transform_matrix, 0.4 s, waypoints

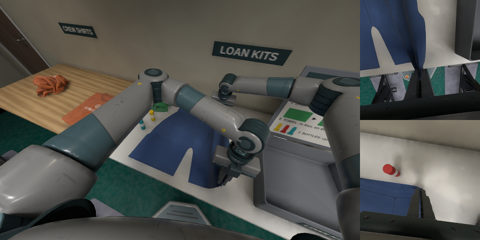R 726 -175 92, 24 -6 -97, -25 -97 0, 5. L 283 -139 149, -16 4 -99, -25 -97 0, 7. Base. Head 7 49. Camera 134 8 660, 65 8 -75, 12 -99 0
right matrix: 0.937 -0.253 0.240 0.726 -0.246 -0.967 -0.059 -0.175 0.247 -0.004 -0.969 0.092; gripper: 0.005
left matrix: 0.955 -0.248 -0.161 0.283 -0.246 -0.969 0.037 -0.139 -0.165 0.004 -0.986 0.149; gripper: 0.007
base: 0.000 0.000 0.000
head: 0.121 0.851

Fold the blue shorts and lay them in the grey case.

right matrix: 0.938 -0.252 0.240 0.735 -0.245 -0.968 -0.059 -0.144 0.247 -0.004 -0.969 0.115; gripper: 0.000
left matrix: 0.950 -0.248 -0.191 0.296 -0.244 -0.969 0.045 -0.083 -0.196 0.004 -0.981 0.189; gripper: 0.005
head: 0.121 0.850
